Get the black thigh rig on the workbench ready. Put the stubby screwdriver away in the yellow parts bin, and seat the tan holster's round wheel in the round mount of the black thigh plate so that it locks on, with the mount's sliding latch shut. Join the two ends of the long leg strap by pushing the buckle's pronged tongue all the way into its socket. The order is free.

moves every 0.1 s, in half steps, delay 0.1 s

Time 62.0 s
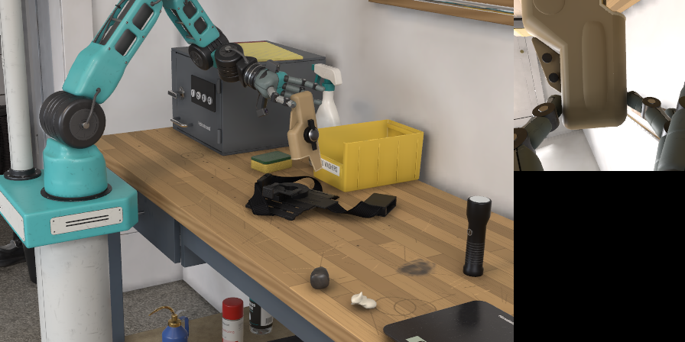C517 R529607731574520435566500575051t500463622i519574618m500528623r481565622

R522498477486500483500
R514498486491500489500
R506498494
hold
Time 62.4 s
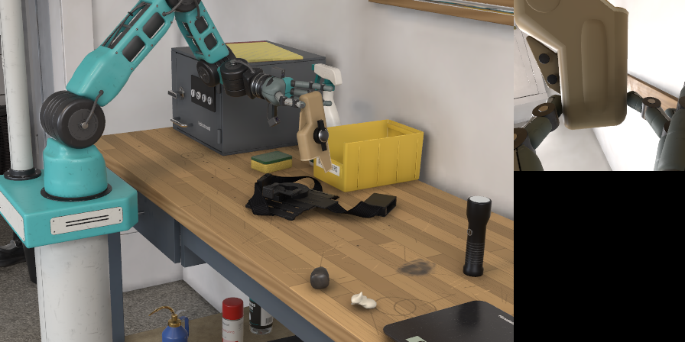C517 R533606727575509435566500576051t500463622i519574618m500528623r481565622

hold
hold
Rt500517498i500502499m500476493r500503499
Rt500528494m500462483r500504499
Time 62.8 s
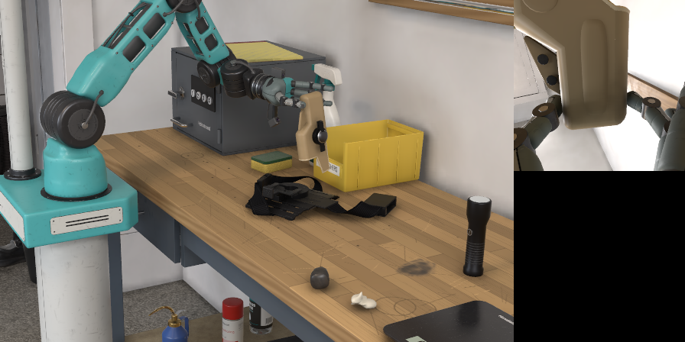C517 R532606727575509435566500575050t500463622i519575618m500528623r481566621

Rt500533491m500456477r500502499
Rt500534490i500501500m500455476r500499500
Rr500498501
Rr500498501
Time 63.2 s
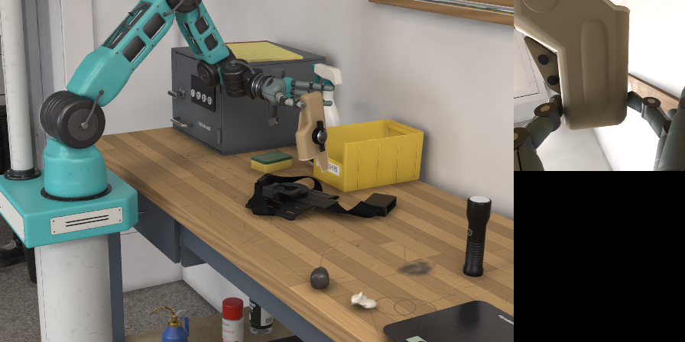C517 R532606727575509435566500575048t500464622i519575618m500527623r481567621

Ri500497501r500494502
Ri500494503r500494502
Ri500491504r500482506
Ri500482508r500481505
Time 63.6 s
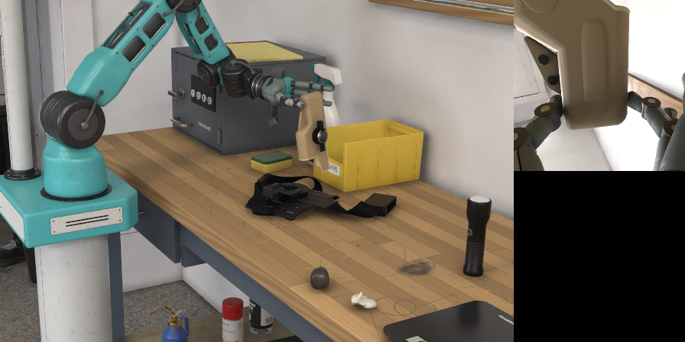C517 R532606727575509435566500575048t500464621i519569620m500527623r481559624

Ri500482507r500481504
Ri500481506r500481502
Ri500481504r500483501
Ri500481503r500486500
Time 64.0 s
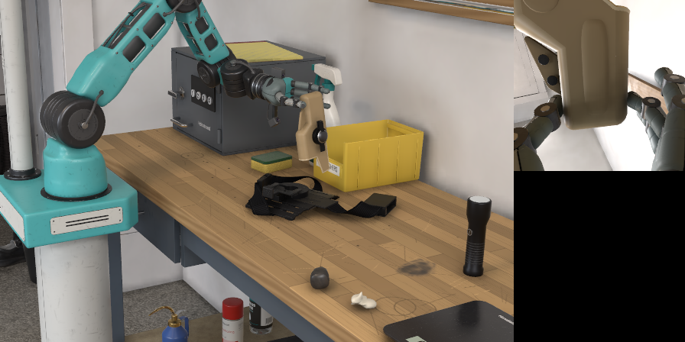C517 R532606727575509435566500575048t500464622i519548628m500527623r481536628

Ri500483501r500490499
Ri500487500r500493498
hold
hold
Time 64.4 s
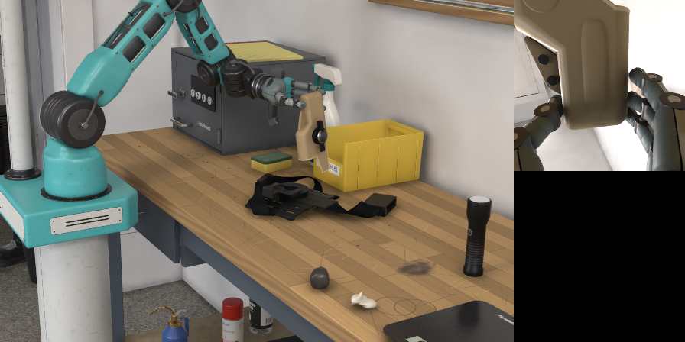C517 R532606727575509435566500575048t500464621i519531629m500527623r481526627

Ri500495498m500470489r500493497
Ri500489498r500492497
hold
Rm500468489
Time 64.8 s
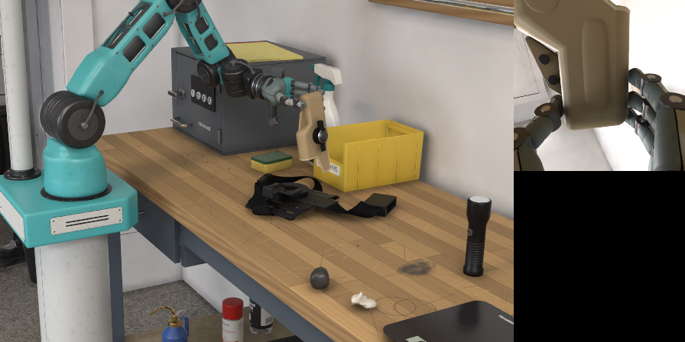C517 R532606727575509435566500575049t500465621i519530628m500528623r481526625

Rr500493499
Ri500490499m500480495
hold
hold
hold
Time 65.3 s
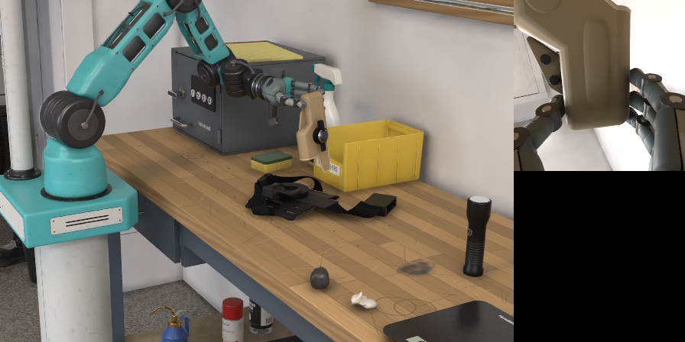C517 R532606727575509435566500575049t500467621i519532628m500531623r481527626

R494498497510504496500
R487496496520508491500
R480492498531514488500
R476492496541518484500
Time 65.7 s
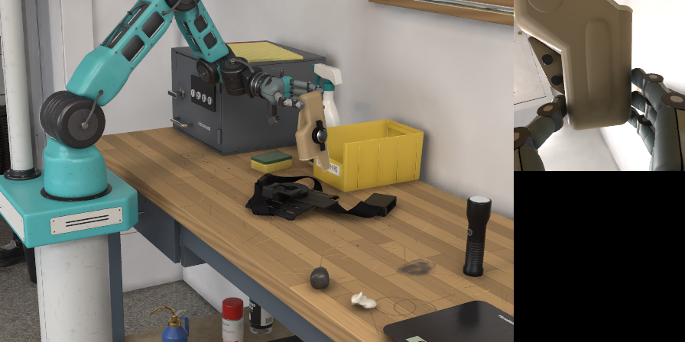C517 R531606727573512433568490572049t500468621i519532628m500531623r481528626

R473492496543518481500
R473494496545520479500
R473494496546520481500
R474494495546522481500
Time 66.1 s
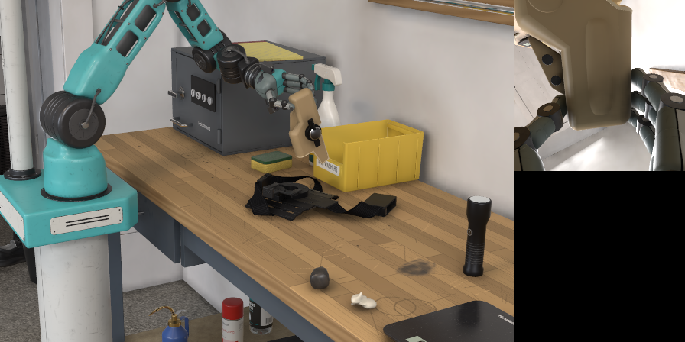C517 R525605726566525429573459554049t500468621i519532628m500531623r481528626

R476498496543524481500
R477502498541524481500
R477504498541524481500
R477506498543526481500
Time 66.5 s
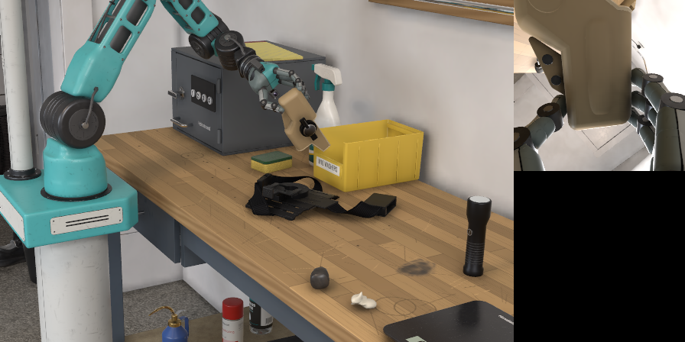C517 R520605725559538428572435524049t500468621i519532628m500531623r481528626

R479510499542528482500
R480510498541530481500
R482514499541532481500
R482516499539532482500
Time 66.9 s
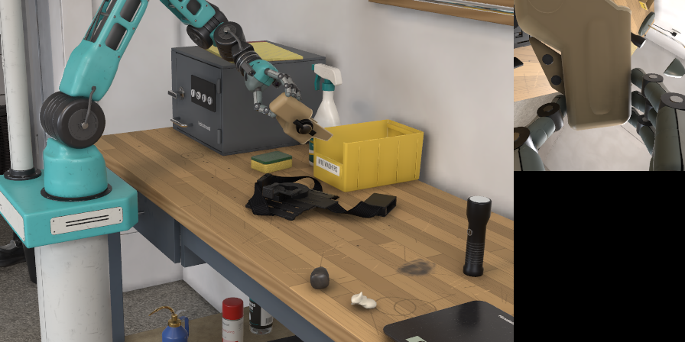C517 R515607724550552431563423488049t500468621i519532628m500531623r481528626

R483520500538532484500
R484520502536534482500
R484524502536536482500
R484526502535536484500
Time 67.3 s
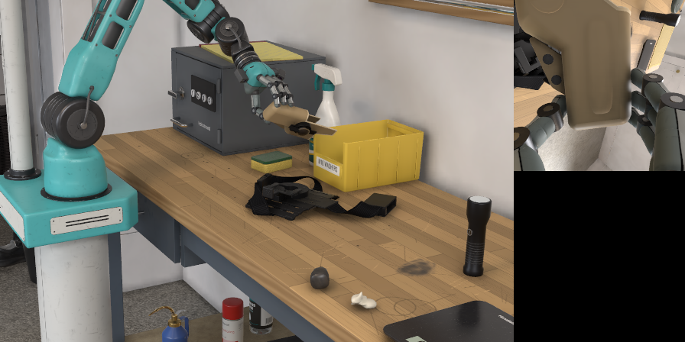C517 R511612724542564436545424454049t500468621i519532628m500531623r481528626

R487526502536538485500
R489526503535538487500
R489528503532540487500
R489532503532540487500
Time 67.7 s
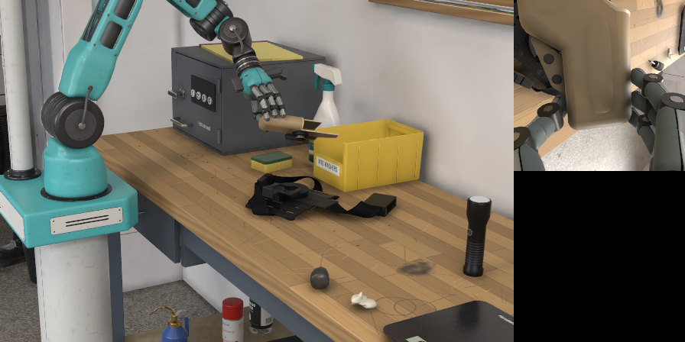C517 R508618725533576443521436426049t500468621i519532628m500531623r481528626

R490534504531542488500
R490532504529542490500
R492534506529544490500
R492534506528546491500
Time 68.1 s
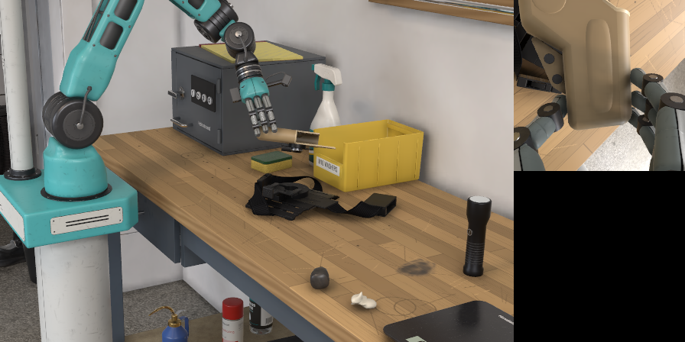C517 R506626726524585452490453412049t500468621i519532628m500531623r481528626

R494534506527546492500
R496534507525544494500
R496534507524544495500
R496530507521540495500
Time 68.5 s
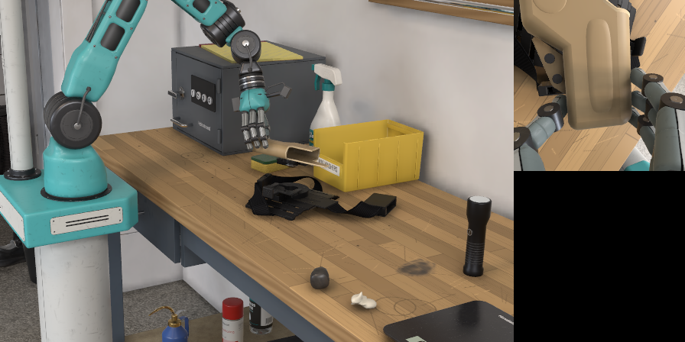C517 R505634727514592463459472413049t500468621i519532628m500531623r481528626

R499522504515530495500
R499514504511518497500
R499506501504508499500i500490499
Ri500491499
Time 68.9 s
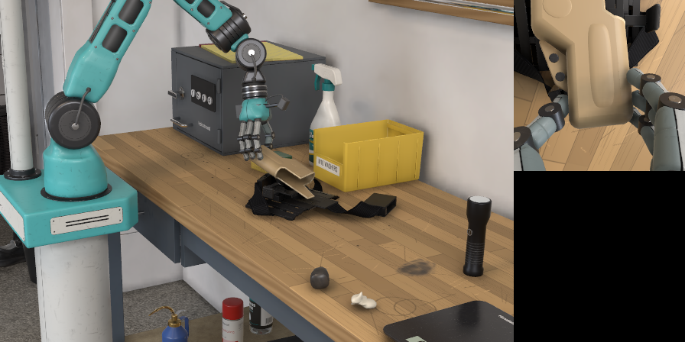C517 R504638729510595471442482421049t500469621i519530628m500532624r481529626

R500500500r500489498
hold
Rm500475494
R500500500499500496500i499492499
R500502503496500493500
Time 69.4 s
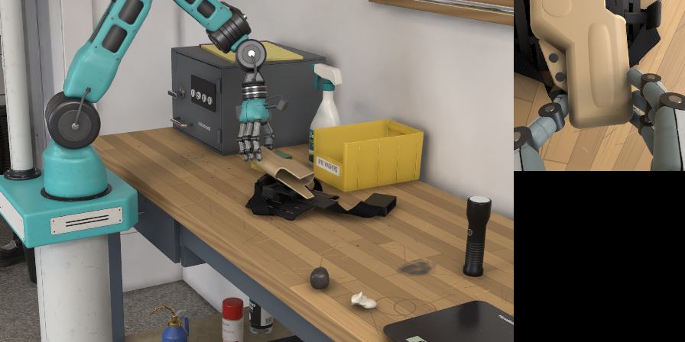C517 R504638728511595470441482421049t500469621i519530628m500533624r481529626

R501506504491498489500
R501510504488498486500
R500510506487498485500
R500510506486498483500
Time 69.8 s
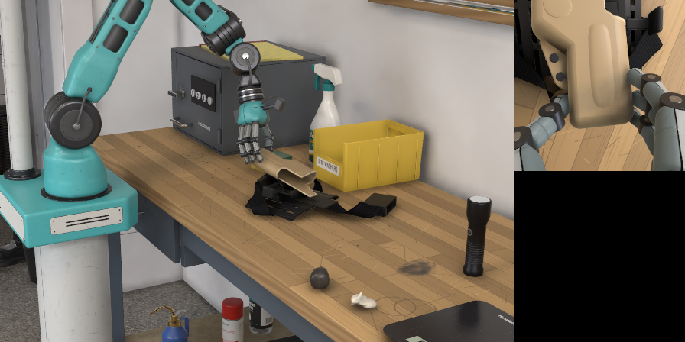C517 R505640729520591463441481422049t500469621i519530628m500533624r481529625

R500510506485498480500
R501510504487498482500
R501508504488498486500
R501506504491500489500
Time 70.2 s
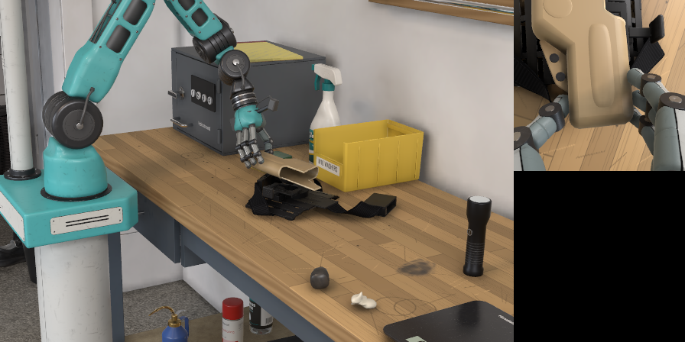C517 R505642730530585456440481422049t500469621i519530628m500533624r481529625

R499504501493500493500
R499502501496500496500
hold
R500500500499500499500
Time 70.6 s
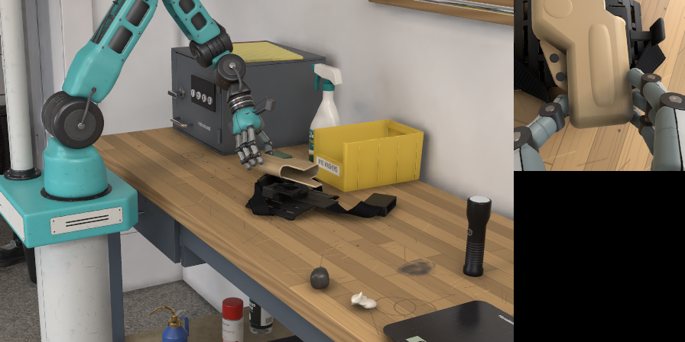C517 R505643730534581453440481423049t500469621i519530628m500533624r481529625

hold
hold
R503506500497500500500
R504512499496502501500
